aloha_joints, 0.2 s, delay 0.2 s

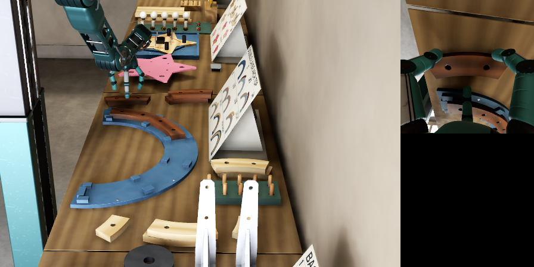R joints -71 31 66 40 -92 99, 169 476 900, 0 0 -100, 91 -42 0, 94, tips 0 -55 153, 48 28 153, -48 28 153. Torso joints 771. Base. Camera 383 -1664 1788, 3 89 -45, 100 -3 2
[-1.241, 0.547, 1.153, 0.694, -1.601, 1.736, 0.63, 0.000, -0.055, 0.153, 0.048, 0.028, 0.153, -0.048, 0.028, 0.153, 0.771, 0.000, 0.000, 0.000]

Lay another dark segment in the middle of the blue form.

[-1.238, 0.546, 1.082, 0.696, -1.545, 1.686, 0.52, 0.000, -0.045, 0.153, 0.039, 0.022, 0.153, -0.039, 0.023, 0.153, 0.771, 0.000, 0.000, 0.000]
